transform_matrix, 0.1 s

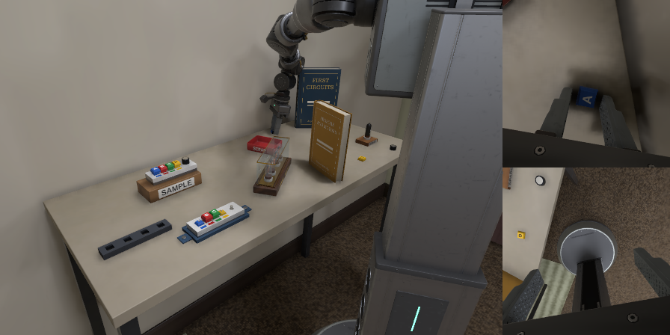R 379 -78 283, 0 0 -100, 0 -100 0, 110. L 566 493 13, -9 15 -98, 86 50 0, 35. Camera -782 213 541, 85 24 -46, 27 -96 0
right matrix: 1.000 -0.001 0.000 0.379 -0.001 -1.000 0.000 -0.078 0.000 0.000 -1.000 0.283; gripper: 0.110
left matrix: -0.495 0.865 -0.088 0.566 0.851 0.502 0.153 0.493 0.177 0.000 -0.984 0.013; gripper: 0.035

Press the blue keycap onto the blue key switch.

right matrix: 1.000 -0.003 0.000 0.379 -0.003 -1.000 0.000 -0.078 0.000 0.000 -1.000 0.283
left matrix: -0.493 0.865 -0.089 0.566 0.851 0.501 0.154 0.493 0.177 0.000 -0.984 0.013; gripper: 0.000
